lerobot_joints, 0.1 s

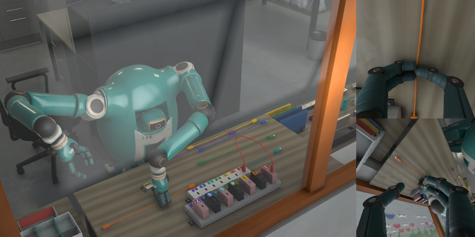R joints 45 117 -24 99 139 -86 -126, 368 -407 259, 9 41 -91, -75 63 21, 46, tips 0 -32 146, 12 31 146, -12 31 146. L joints 103 7 -85 65 -88 79 -101, 439 -148 -2, 1 0 -100, -100 0 -1, 0, tips 0 9 129, 12 -6 130, -12 -7 130. Torso joints 468. Base. Camera 1543 -698 1233, -72 42 -55, 53 85 -4
{"right_j1.pos": 45.5, "right_j2.pos": 116.8, "right_j3.pos": -24.3, "right_j4.pos": 99.1, "right_j5.pos": 139.2, "right_j6.pos": -85.6, "right_j7.pos": -126.5, "right_grip.pos": 36, "right_thumb_x.pos": 0.0, "right_thumb_y.pos": -31.8, "right_thumb_z.pos": 145.8, "right_index_x.pos": 11.5, "right_index_y.pos": 30.9, "right_index_z.pos": 146.5, "right_middle_x.pos": -11.5, "right_middle_y.pos": 30.7, "right_middle_z.pos": 146.5, "left_j1.pos": 103.4, "left_j2.pos": 7.3, "left_j3.pos": -84.5, "left_j4.pos": 65.0, "left_j5.pos": -87.6, "left_j6.pos": 78.6, "left_j7.pos": -101.3, "left_grip.pos": 0, "left_thumb_x.pos": 0.0, "left_thumb_y.pos": 8.6, "left_thumb_z.pos": 128.8, "left_index_x.pos": 11.5, "left_index_y.pos": -6.5, "left_index_z.pos": 130.1, "left_middle_x.pos": -11.5, "left_middle_y.pos": -6.6, "left_middle_z.pos": 129.9, "t1.pos": 467.8, "forward.pos": 0.0, "left.pos": 0.0, "turn_left.pos": 0.0}

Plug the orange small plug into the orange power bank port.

{"right_j1.pos": 45.6, "right_j2.pos": 116.8, "right_j3.pos": -24.2, "right_j4.pos": 99.0, "right_j5.pos": 139.2, "right_j6.pos": -85.7, "right_j7.pos": -126.5, "right_grip.pos": 36, "right_thumb_x.pos": 0.0, "right_thumb_y.pos": -32.1, "right_thumb_z.pos": 145.4, "right_index_x.pos": 11.5, "right_index_y.pos": 31.0, "right_index_z.pos": 146.4, "right_middle_x.pos": -11.5, "right_middle_y.pos": 30.6, "right_middle_z.pos": 146.4, "left_j1.pos": 103.1, "left_j2.pos": 7.1, "left_j3.pos": -84.8, "left_j4.pos": 64.9, "left_j5.pos": -87.7, "left_j6.pos": 78.5, "left_j7.pos": -101.4, "left_grip.pos": 0, "left_thumb_x.pos": 0.0, "left_thumb_y.pos": 5.2, "left_thumb_z.pos": 129.3, "left_index_x.pos": 11.5, "left_index_y.pos": -2.0, "left_index_z.pos": 130.6, "left_middle_x.pos": -11.5, "left_middle_y.pos": -2.1, "left_middle_z.pos": 130.5, "t1.pos": 467.3, "forward.pos": -0.1, "left.pos": 0.3, "turn_left.pos": 0.0}
